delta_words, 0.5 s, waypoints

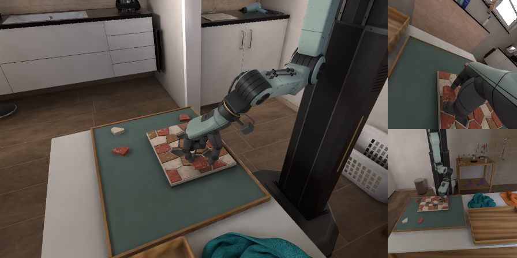R 18 481 536, -1 100 -1, -99 -1 13, 24, tips 19 26 149, 20 85 150, 8 53 77, -14 50 69. Base. Camera 554, 0 57 82, 100 1 0

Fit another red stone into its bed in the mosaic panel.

R left 48 down 3 away 58 cw 39 close 15t501516497i502485497m500501499r500501499 B500500500
